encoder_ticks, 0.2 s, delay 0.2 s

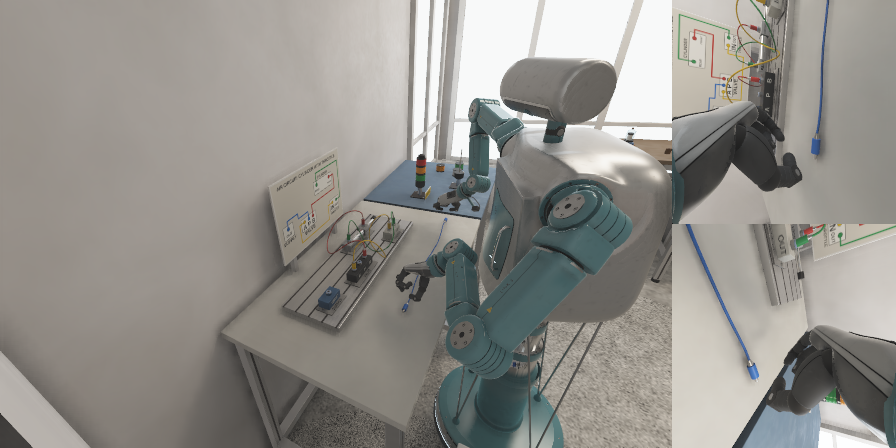R joints -28 108 -46 139 -20 -74 106, 212 -499 906, -4 -54 -84, 100 -9 0, 13, tips 17 27 106, 17 67 108, 7 43 74. L joints 44 31 -86 128 -5 -90 32, 373 81 908, 39 38 -84, -70 71 0, 13, tips 18 -27 107, 18 -66 108, 6 -44 74. Torso joints 372. Base. Camera 358 818 1589, 24 -84 -49, -97 -22 -9
1725,3277,1521,3630,1816,1209,3257,13,17,27,106,17,67,108,7,43,74,2554,2398,1068,3509,1986,1024,2417,13,18,-27,107,18,-66,108,6,-44,74,372,0,0,2048

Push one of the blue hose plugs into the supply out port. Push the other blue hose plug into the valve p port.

1719,3244,1532,3609,1812,1210,3238,13,18,27,106,17,68,108,7,43,74,2542,2398,1059,3488,1969,1044,2425,13,18,-27,106,17,-66,108,6,-44,74,372,0,0,2048
